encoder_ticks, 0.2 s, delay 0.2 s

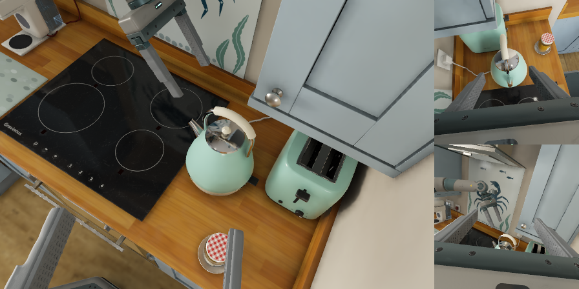R joints 64 13 -28 141 -122 77 28, 466 83 577, 37 93 -7, 93 -36 7, 128. L joints 119 82 -109 105 -70 66 -24, 583 461 348, 41 -41 -81, -70 -71 0, 100. Torso joints 868. Camera 489 25 811, 20 47 -86, 96 -25 8
2777,2193,1734,3647,661,2921,2368,128,3400,2984,812,3241,1251,2795,1773,100,868

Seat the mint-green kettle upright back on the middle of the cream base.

done
